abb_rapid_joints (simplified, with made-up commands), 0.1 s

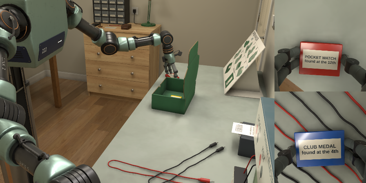R joints 30 50 48 36 -78 114, 495 -704 19, 13 -18 -97, -81 -59 0, 84, tips 0 -52 146, 12 50 147, -12 50 147. L joints 33 35 61 26 -85 102, 587 550 19, 20 12 -97, 47 -88 -1, 70, tips 0 44 145, 12 -43 147, -12 -43 146. Torso joints 732. Base. Camera 631 -1009 601, -15 90 -41, 99 16 0
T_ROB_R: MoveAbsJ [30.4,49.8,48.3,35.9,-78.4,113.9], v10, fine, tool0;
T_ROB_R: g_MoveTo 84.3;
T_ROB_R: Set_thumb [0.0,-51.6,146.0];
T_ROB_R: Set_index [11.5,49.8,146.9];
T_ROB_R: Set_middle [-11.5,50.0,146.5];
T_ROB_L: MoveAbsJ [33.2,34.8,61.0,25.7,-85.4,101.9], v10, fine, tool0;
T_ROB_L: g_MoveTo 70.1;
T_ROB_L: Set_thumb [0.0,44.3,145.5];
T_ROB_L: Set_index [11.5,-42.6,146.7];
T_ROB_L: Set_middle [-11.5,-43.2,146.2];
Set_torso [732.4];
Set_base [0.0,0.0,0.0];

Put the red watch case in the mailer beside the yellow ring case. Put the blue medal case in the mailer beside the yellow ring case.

T_ROB_R: MoveAbsJ [29.6,51.8,52.2,37.8,-81.4,115.3], v200, fine, tool0;
T_ROB_R: g_MoveTo 69.4;
T_ROB_R: Set_thumb [0.0,-37.9,146.1];
T_ROB_R: Set_index [11.5,37.8,146.9];
T_ROB_R: Set_middle [-11.5,37.5,146.6];
T_ROB_L: MoveAbsJ [33.4,36.2,64.2,27.2,-88.7,102.8], v150, fine, tool0;
T_ROB_L: g_MoveTo 55.0;
T_ROB_L: Set_thumb [0.0,30.9,144.5];
T_ROB_L: Set_index [11.5,-30.0,145.6];
T_ROB_L: Set_middle [-11.5,-30.7,145.2];
Set_base [0.0,0.1,0.0];
